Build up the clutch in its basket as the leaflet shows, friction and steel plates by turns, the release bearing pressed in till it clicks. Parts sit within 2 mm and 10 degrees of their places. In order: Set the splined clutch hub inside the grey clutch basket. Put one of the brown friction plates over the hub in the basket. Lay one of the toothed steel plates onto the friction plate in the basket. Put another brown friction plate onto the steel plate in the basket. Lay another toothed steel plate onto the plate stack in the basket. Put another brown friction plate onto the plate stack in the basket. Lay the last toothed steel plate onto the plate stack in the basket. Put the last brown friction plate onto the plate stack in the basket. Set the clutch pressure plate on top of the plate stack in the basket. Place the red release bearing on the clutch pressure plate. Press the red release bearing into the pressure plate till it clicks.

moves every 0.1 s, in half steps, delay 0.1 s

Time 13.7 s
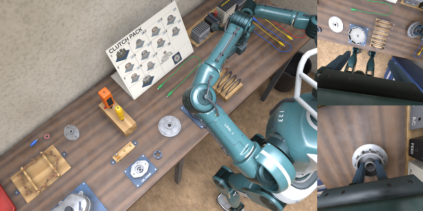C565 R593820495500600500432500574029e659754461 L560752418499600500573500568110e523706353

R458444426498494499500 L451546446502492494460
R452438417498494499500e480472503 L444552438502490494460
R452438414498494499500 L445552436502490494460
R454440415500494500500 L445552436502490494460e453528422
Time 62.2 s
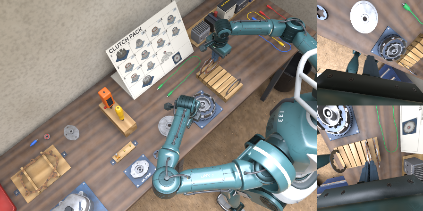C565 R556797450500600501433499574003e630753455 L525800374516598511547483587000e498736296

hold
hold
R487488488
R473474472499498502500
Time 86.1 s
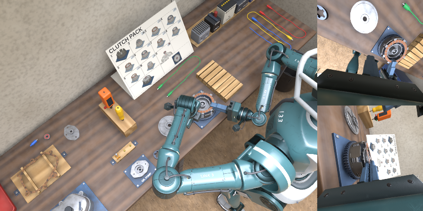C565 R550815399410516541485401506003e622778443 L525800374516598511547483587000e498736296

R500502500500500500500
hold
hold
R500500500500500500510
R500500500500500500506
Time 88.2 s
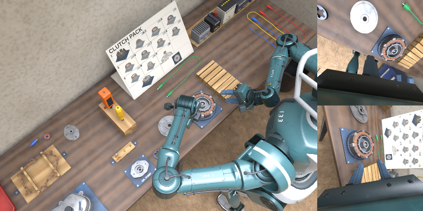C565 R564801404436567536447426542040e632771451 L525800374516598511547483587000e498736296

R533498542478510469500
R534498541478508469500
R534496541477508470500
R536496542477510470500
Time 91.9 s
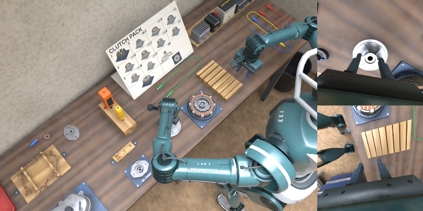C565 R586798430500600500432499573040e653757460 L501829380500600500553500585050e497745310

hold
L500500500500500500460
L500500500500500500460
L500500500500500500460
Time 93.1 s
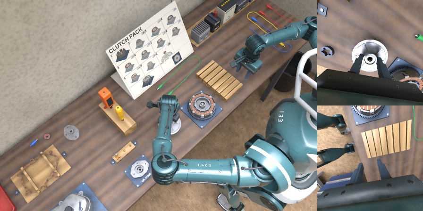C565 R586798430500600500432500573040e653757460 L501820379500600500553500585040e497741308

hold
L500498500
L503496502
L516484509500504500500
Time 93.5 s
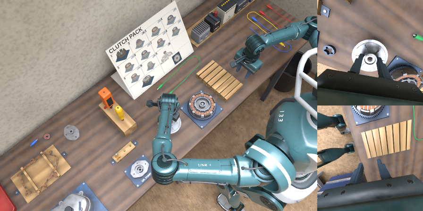C565 R586798430500600500432500573040e653756460 L501818379500600500553500585040e497740308

L531472518500506500500
L553462532500510500500
L572460544500514500500
L586468552499518502500e510480567
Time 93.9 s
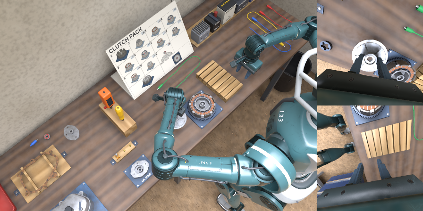C565 R586798430500600500432500573040e653756460 L509813384500600500558500582040e497739311

L589478554500518500500e513482572
L591490556498518499500e519492582
L589496554498518499500e521500578
L578506546500516500500e523502570
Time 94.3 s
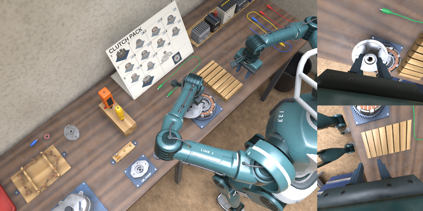C565 R586797430500600500432499574040e653757460 L527809396500600499568501573040e500736326

L561512536501512498500
L538514523
L519514512500504500500
L506508505
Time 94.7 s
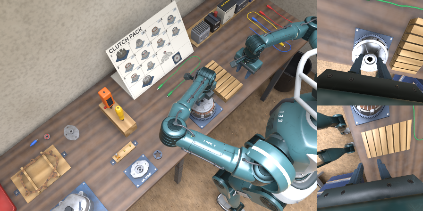C565 R586798430500600500432500573040e653757460 L538811403500600500573500568040e504737338

hold
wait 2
L501500498
L502502497501498498500
L502504497
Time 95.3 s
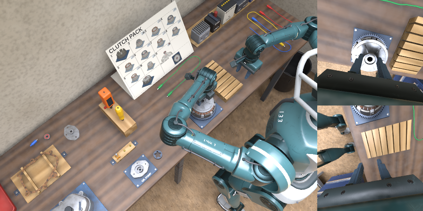C565 R586798430500600500432500573040e653757460 L539812403500600500574500568040e504738339

L502506497501500498500
L502510497
L501512498
L500512500
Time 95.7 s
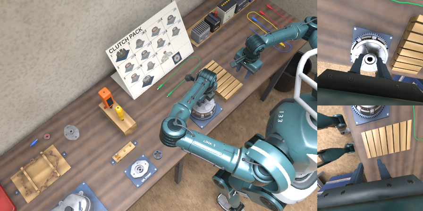C565 R586798430500600500432500573040e653757460 L540814402501600500573499568040e504739339

L500508500
hold
hold
L500502500501500498511
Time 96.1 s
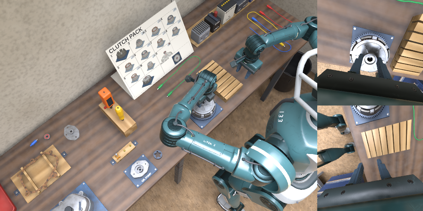C565 R586798430500600500432499573040e653757460 L540815402500600500573500568040e504740339

hold
hold
hold
L498496499
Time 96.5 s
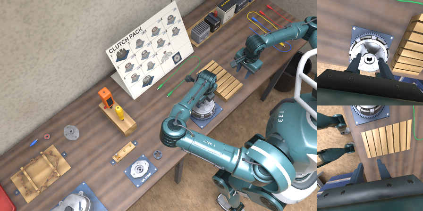C565 R586798430500600500432499573040e653757460 L540815402501600501574499568050e504740339

L498486499
L498466499
L500448500
L500436500
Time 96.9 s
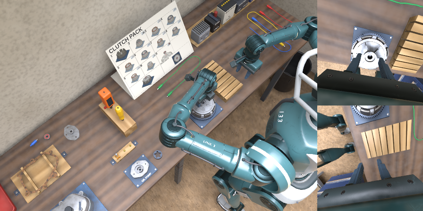C565 R586798430500600500432500573040e653757460 L539811402501600501573499568051e504738338

L501432498e502460494
L501440498
L500456500
L500476500
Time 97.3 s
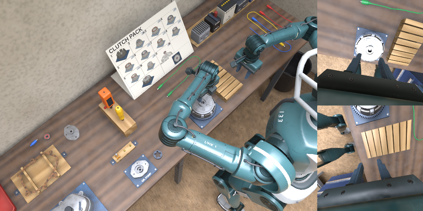C565 R586798430500600500432499573040e653757460 L540798402501600501573499568051e504731336

hold
L500498500
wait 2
B500501499
B499504495
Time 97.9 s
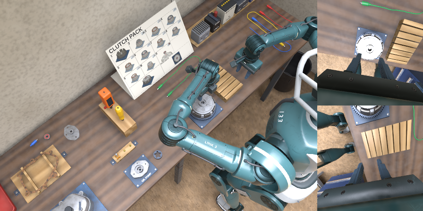C565 R586798430500600500432500573040e653757460 L540795402501600501573499568051e504730336

B497509490
B496514485
B495518480
B495522475
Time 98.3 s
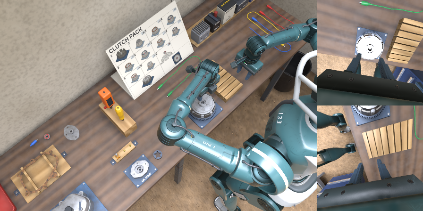C565 R586798428500600500434500575040e654757457 L540795401501600501575499566051e502730336

B494526470
B493530466
B491533462
B491535460
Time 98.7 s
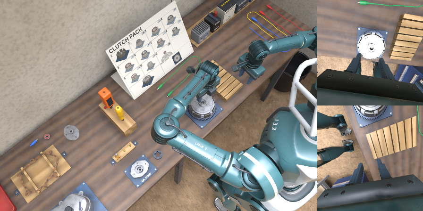C565 R588798422500600500441500580040e658757445 L539796400501600501580499560051e497730338

B491537458
B491538456
B491539455
B491540455
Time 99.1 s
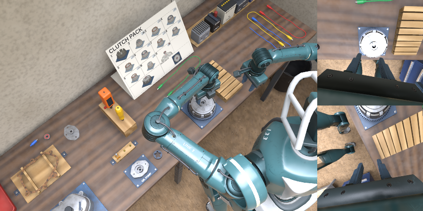C565 R590798413500600500451499587040e662757427 L538796396501600500587499549051e489730340

B490539455
B490538456
B491537458
B492535461
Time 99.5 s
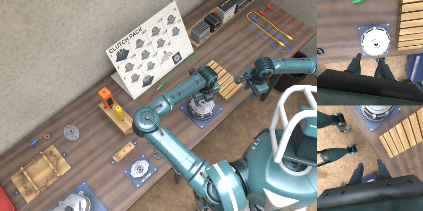C565 R590798403500600500463499593040e664757407 L537796393501600500593499538051e481730344

B492532464
B493529467
B494526470
B495522475
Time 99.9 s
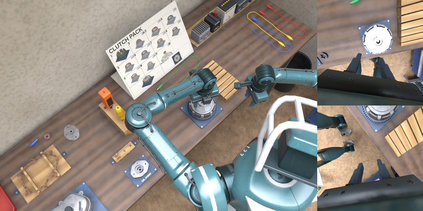C565 R590798395500600501473499596040e663757391 L536795391501600500596499527051e474730348

B495517480
B496512485
B497508490
hold
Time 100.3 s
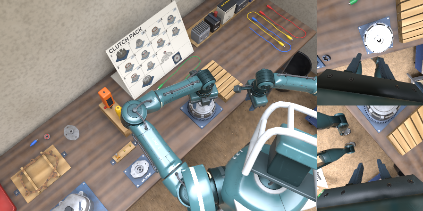C565 R589798390500600501479499598040e662757382 L535795390501600500598499521051e471730351

R500500500 B499503497
B497506493
B494512486
B491517479
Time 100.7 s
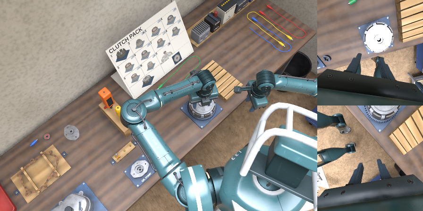C565 R589798389500600500480500598040e662757380 L535796389501600500598499520051e470730352

B489522473
B487526469
B485530465
B484533461
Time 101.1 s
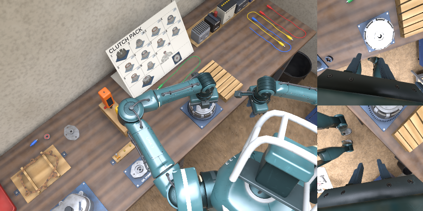C565 R589798382500600500488500599040e661757367 L535796386501600500599499513051e468730353

B483536457
B482538454
B481539453
B481539453
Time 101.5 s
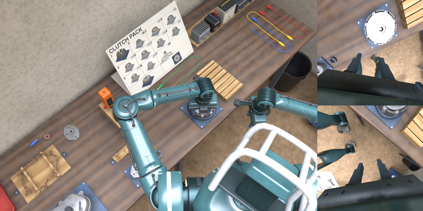C565 R587798370500600500500500600040e657757346 L534796380501600500600499500051e463730356

B481539453
B482539454
B483537456
B484534459
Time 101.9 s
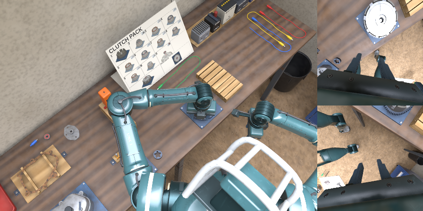C565 R583798356500600501514499599040e649757324 L532795374501600500599499487051e459730360

B485531462
B486528467
B488524472
B490519477
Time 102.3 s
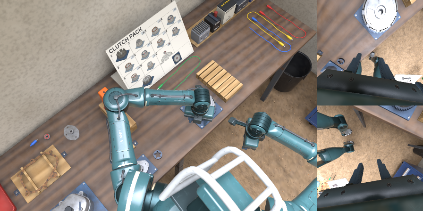C565 R578798346500600501525499597040e640757307 L530795370501600500597499476051e455730364

B493514482
B495509489
B498504495
hold
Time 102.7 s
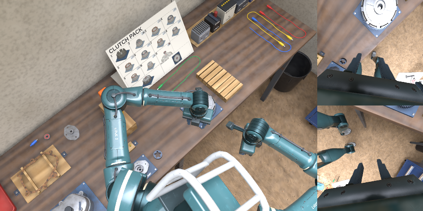C565 R576798341500600501530499595040e636757299 L529795368501600499596499470051e454730366

hold
hold
hold
L476494499500496500489
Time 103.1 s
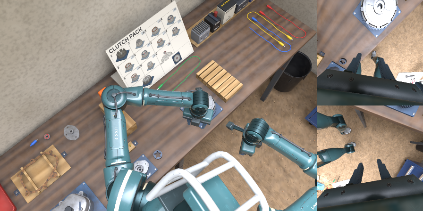C565 R576798341500600500530500595040e636757298 L529796368501600499595499470051e454730366

L451488498502492501500
L420480500503486500500
L398476499503482500500
L387474497502480501500e393492459
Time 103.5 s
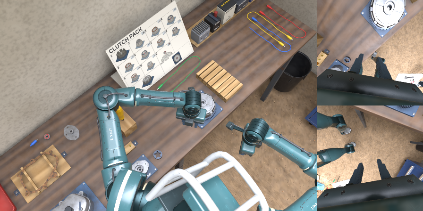C565 R576798341500600500530500595040e636757298 L520793367501600501597499476040e444729364

L385474496500482503500e394492451
L387474497502482501500e394498441
L385472496503480502500
L385474496503480502500
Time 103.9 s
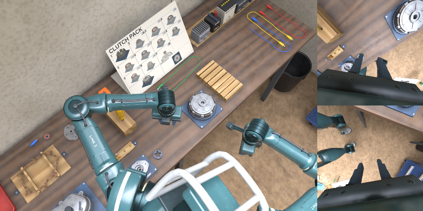C565 R576798341500600501530500595040e636757298 L496788367501600502599499489040e421728353

L385474496500480503500
L387472497500482503500
L387472497503482502500
L385474496503480502500
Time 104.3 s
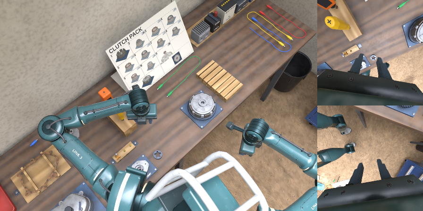C565 R576798341500600500530500595040e636757298 L472782366500600504600500503040e403732337

L385478496502480501500
L386484499502482501500
L387492500503482502500
L390502500502482504500
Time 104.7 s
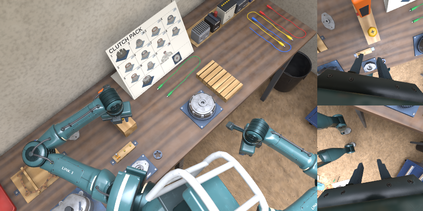C565 R576798341500600500530500595040e636757298 L449777365499600506599500517040e391740318

L393512502500482503500e483540432
L396524502502482501500e488542436
L396532502502482501500
L398540503503482502500
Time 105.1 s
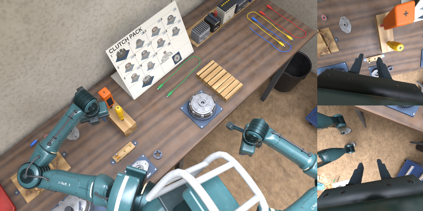C565 R576798341500600500530500595040e636757298 L427780366497600507595500530040e387749303

L399544504503484502500
L400546503503484502500e501520456
L399544501502484501500e502518464
L399544504502482501500e502514471
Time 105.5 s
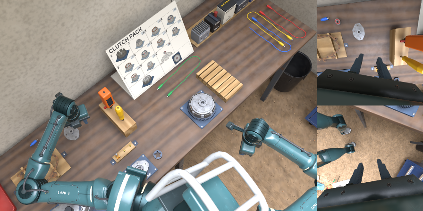C565 R576797341500600501530499595040e635757298 L405789366495600508591501541040e386753292

L399546504503482502500e501508478
L400546503503484502500e501504486
L400546503503484502500e501504488
L399544504503484502500e500500500
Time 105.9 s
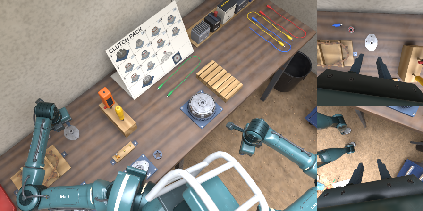C565 R576798341500600500530500595040e635757298 L384798366494599509585501552040e387755287

L401544505503482502500e500500510
L402544504503482502500e498498519
L404544505504484501500e499494522
L420536503502488501500e500496523
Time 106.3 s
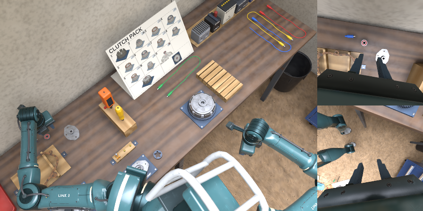C565 R576798341500600501530499595040e636757298 L364808367492599509578500562040e387755289

L442524504502490501500
L469512504
hold
hold
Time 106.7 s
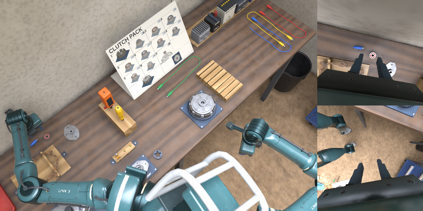C565 R576798341500600501530499595040e635757298 L351813367491599510574500568040e387754293

L502498501
hold
hold
hold
L502500501
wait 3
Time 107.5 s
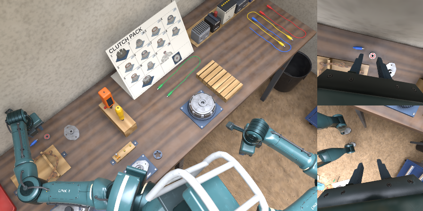C565 R576798341500600500530500595040e635757298 L351813367491599510574500568040e387754293

L504516501
L510532503
L518552503
L520564503
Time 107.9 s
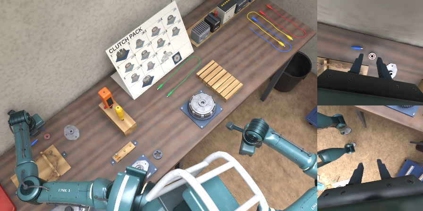C565 R576798341500600501530499595040e635757298 L352818367491599510574500568040e387754293

L516562502502498501500
L510552503e501510508
L504536501
L502522501
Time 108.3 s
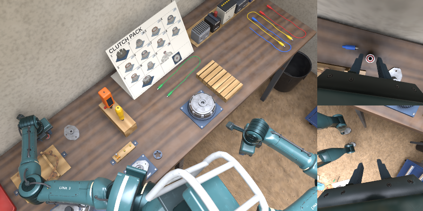C565 R576798341500600501530499595040e635757298 L355830368490599510573500568040e387755294

L500510500
hold
hold
L501500498500500500461
hold
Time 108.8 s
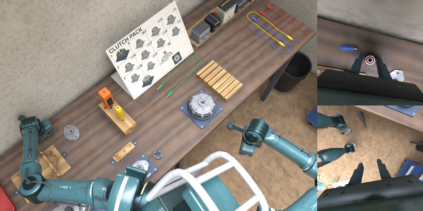C565 R576798341500600501530499595040e635757298 L355832368490599511573500568040e387756295

hold
hold
L500496500
L500478500
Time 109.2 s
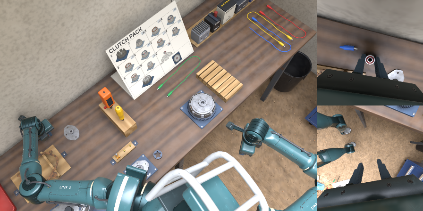C565 R576798341500600500530500595040e635757298 L356832368490599511573500568027e387756295

L500460500
L500450500
L500450500
L500468500
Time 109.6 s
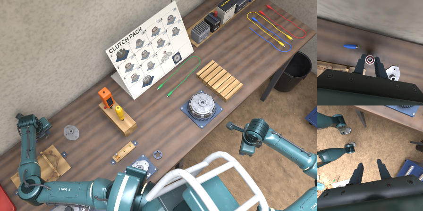C565 R576798341500600500530500595040e635757298 L356825368490599511573500568027e387755293

hold
hold
L500500500
L503498500
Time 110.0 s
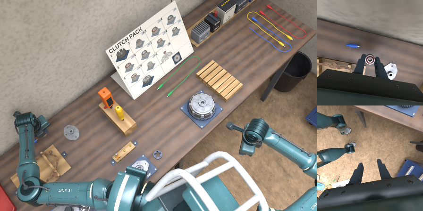C565 R576798341500600500530500595040e635757298 L355821368490599511573500568027e387755292

L520488500
L543474500
L570458497498502499500e502510474
L588448496
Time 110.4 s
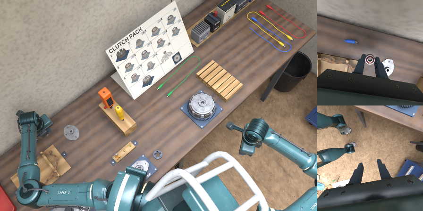C565 R576798341500600500530500595040e635757298 L361817368490599511573500568027e387755290

L598442496
L601440496
L601440496e500500500
L601442496e500500510
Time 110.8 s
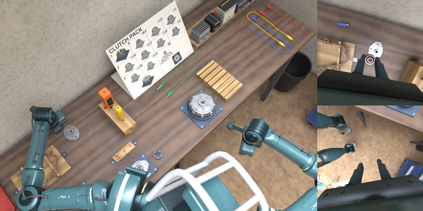C565 R576798341500600500530500595040e635757298 L382805367490599511574500568027e387755286

L600442497e498494519
L601440499e498492529
L601440496e500492540
L602440497498500499500
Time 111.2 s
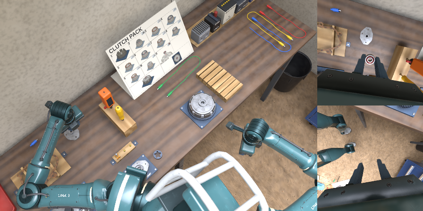C565 R576797341500600500530500595040e635757298 L402793366490599511574500568027e387755289

L600442497
L601444499
L602452501
L604462505
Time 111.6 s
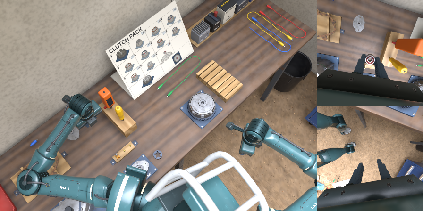C565 R576798341500600500530499595040e635757298 L423781366490599511573500568027e387750300

L603476513
L602486517
L603500523498502499500
L604512528
